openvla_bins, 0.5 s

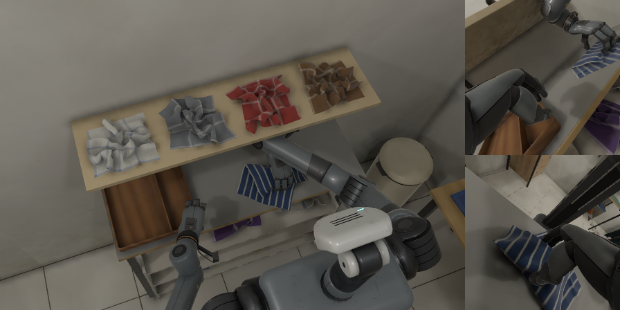R 168 70 1645, -8 35 93, 32 90 -31, 68, tips 17 5 124, 28 90 125, 6 89 125, -16 87 121. L -107 198 1512, 3 3 100, -9 100 -3, 26, tips 16 -26 123, 25 -68 125, 6 -68 124, -14 -68 121. Base. Camera 1501, 3 -48 -88

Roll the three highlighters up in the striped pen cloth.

118 129 127 129 128 130 142 128 128 128 128 128 128 128 128 128 128 128 128 128 128 128 128 128 128 69 128 128 128 128 128 128 128 128 128 128 128 128 128 128 128
